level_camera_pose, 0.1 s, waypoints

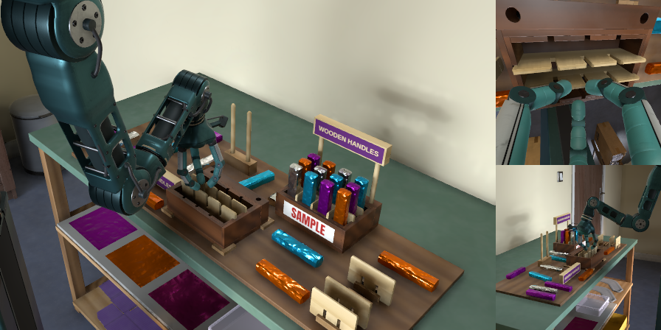R -91 714 1024, 15 96 -24, 26 -27 -93, 22, tips 0 -19 153, 17 10 153, -17 10 152. Base. Camera 834, 1 55 84, 100 -2 0
R477679506515596476526473407022t500500500i500500500m500500500 B500500500

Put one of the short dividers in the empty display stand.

R485676502531591473541462417022 B501500500
